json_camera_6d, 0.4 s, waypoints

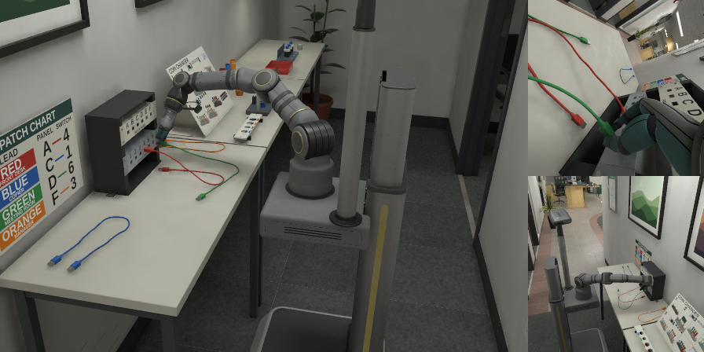R -349 -116 1814, -36 81 47, -22 42 -88, 2, tips 12 30 105, 13 52 106, 6 38 53. Base. Camera 797, 2 -90 -44
{"arm": {"position": [-0.349, -0.116, 1.814], "rotation": [0.909, 0.416, -0.023, -0.215, 0.423, -0.880], "gripper": 0.002, "thumb": [0.012, 0.030, 0.105], "index": [0.013, 0.052, 0.106], "middle": [0.006, 0.038, 0.053]}, "base": [0.000, 0.000, 0.000]}

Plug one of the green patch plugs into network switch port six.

{"arm": {"position": [-0.355, -0.117, 1.815], "rotation": [0.911, 0.412, -0.025, -0.215, 0.422, -0.881], "gripper": 0.000, "thumb": [0.013, 0.038, 0.102], "index": [0.014, 0.043, 0.103], "middle": [0.006, 0.038, 0.053]}, "base": [0.000, 0.000, 0.000]}
